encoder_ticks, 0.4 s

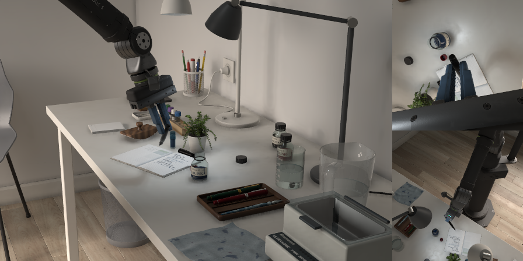R joints -54 36 95 -20 35 107, 387 424 138, 31 9 -95, -58 -77 -26, 10. Camera 944 -886 596, -32 89 -31, 94 34 0
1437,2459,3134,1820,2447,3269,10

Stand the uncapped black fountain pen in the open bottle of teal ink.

1388,2490,3076,1580,2552,3389,0
